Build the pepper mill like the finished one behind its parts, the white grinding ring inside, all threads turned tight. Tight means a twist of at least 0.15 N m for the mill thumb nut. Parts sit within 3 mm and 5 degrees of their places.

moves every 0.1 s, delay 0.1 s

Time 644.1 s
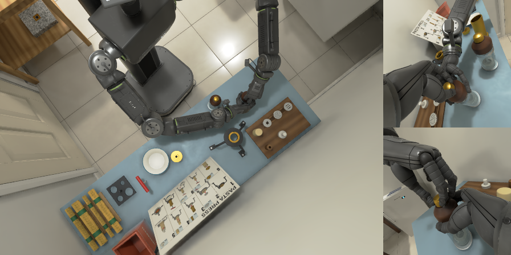C584 R572784319531543585594500465042t513513604i521567605m506568606r492537546l481535542e464754280 L571772317499600499530501595013t514474604i520450604m503446605r492464547l482465543e568712410

Lt490474487m502516492
hold
Rt497513498i499494499m499493499 L499499499501503499500
L500499499501508499500m499515493
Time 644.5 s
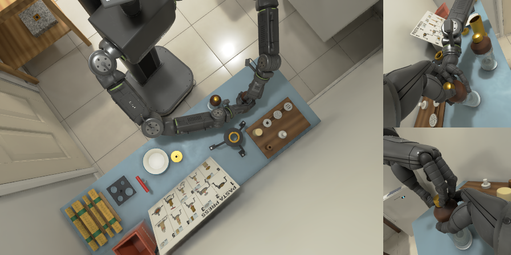C584 R572784319532543585594500465041t513513604i522567606m506568606r492537547l481535542e464754280 L571772317499600499531501595013t513474603i520452603m506445605r492464547l482465543e568712410

Rt496511498 L501499499500513499500t494476489i499501500
L501500500500512500500
Rt496513498i499491499m499491498
Rt497514497m499490498 Lt494478490
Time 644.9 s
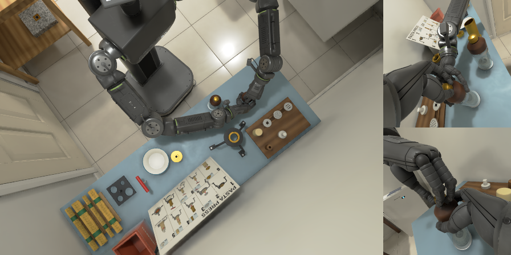C584 R573784318531543585594500465042t514514604i521568605m505568606r492537547l481535542e464754280 L571772317500600500540500592011t511473603i519453603m507445605r492464547l482465543e568714409

Ri499490499
Lt494479491i500501499
Lt494480491m498515493
Lt496485494i500500499m499511495
L501500499500499499500t498495499i500500501m500504499
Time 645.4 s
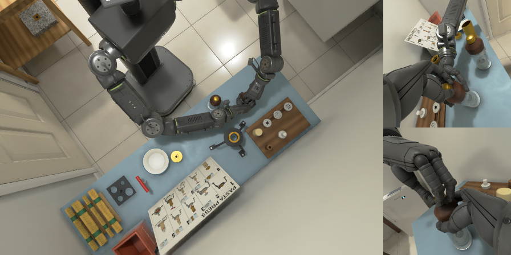C584 R572784318531543585594500465041t514514604i521568605m505568606r492537547l481535542e464754280 L571772317499600500543501590011t511473603i519453603m506445605r492464547l482465543e568714408

L501500499500496499500t500501500i500500501m501500500
L501500499500492499500i500499500m500499500
L501500500501488500500t498501499i500498500m500498500e500492501
L500500500501486500500i500498500m500497500
